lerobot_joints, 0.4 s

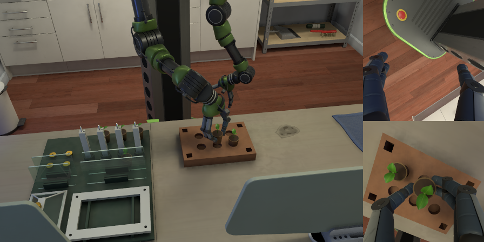R joints 3 8 87 41 -88 79, 568 -168 839, 25 1 -97, 8 -100 1, 29, tips 0 -23 145, 12 23 146, -12 23 146. L joints 34 -10 45 0 -95 0, 78 217 561, -28 -20 -94, -77 -53 34, 126, tips 0 75 145, 12 -74 147, -12 -74 147. Torso joints 682. Base. Camera 1281 -737 1640, -67 39 -63, 53 85 -3
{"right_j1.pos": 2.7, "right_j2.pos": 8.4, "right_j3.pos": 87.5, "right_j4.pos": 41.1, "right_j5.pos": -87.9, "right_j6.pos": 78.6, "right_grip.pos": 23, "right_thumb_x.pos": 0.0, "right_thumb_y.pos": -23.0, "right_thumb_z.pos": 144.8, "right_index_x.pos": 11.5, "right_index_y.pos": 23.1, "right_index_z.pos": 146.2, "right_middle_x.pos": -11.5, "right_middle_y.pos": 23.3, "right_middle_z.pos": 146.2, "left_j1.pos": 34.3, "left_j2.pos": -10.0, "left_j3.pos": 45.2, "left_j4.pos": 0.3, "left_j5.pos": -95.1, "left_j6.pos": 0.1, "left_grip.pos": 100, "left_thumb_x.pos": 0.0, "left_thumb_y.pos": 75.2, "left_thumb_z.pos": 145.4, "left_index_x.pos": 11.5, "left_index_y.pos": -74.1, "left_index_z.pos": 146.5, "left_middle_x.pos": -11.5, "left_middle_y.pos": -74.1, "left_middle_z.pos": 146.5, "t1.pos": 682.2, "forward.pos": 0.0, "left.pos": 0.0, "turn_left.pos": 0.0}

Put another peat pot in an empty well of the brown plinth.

{"right_j1.pos": 2.6, "right_j2.pos": 8.5, "right_j3.pos": 85.7, "right_j4.pos": 41.3, "right_j5.pos": -86.6, "right_j6.pos": 77.5, "right_grip.pos": 11, "right_thumb_x.pos": 0.0, "right_thumb_y.pos": -15.5, "right_thumb_z.pos": 142.6, "right_index_x.pos": 11.5, "right_index_y.pos": 16.4, "right_index_z.pos": 144.4, "right_middle_x.pos": -11.5, "right_middle_y.pos": 17.3, "right_middle_z.pos": 144.8, "left_j1.pos": 34.2, "left_j2.pos": -10.0, "left_j3.pos": 45.2, "left_j4.pos": 0.4, "left_j5.pos": -95.1, "left_j6.pos": 0.1, "left_grip.pos": 100, "left_thumb_x.pos": 0.0, "left_thumb_y.pos": 75.2, "left_thumb_z.pos": 145.4, "left_index_x.pos": 11.5, "left_index_y.pos": -74.1, "left_index_z.pos": 146.5, "left_middle_x.pos": -11.5, "left_middle_y.pos": -74.1, "left_middle_z.pos": 146.5, "t1.pos": 682.2, "forward.pos": 0.1, "left.pos": 0.0, "turn_left.pos": 0.0}
